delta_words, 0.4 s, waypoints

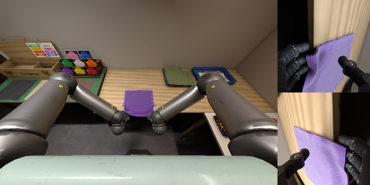R 120 698 345, 1 64 77, 0 77 -64, 54, tips 0 -37 144, 23 36 146, 0 36 146, -23 35 146. L -118 696 343, 0 64 76, 2 -76 64, 54, tips 0 37 145, 23 -35 147, 0 -35 147, -23 -35 147. Base. Head 0 52. Camera 1488, 0 79 61, 100 0 0

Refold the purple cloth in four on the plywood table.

R down 3 near 4 tipnear 1 close 14t500507500i500492500m500492500r500493500 L down 2 near 4 close 16t500492500i500508500m500509500r500508500 B500500500
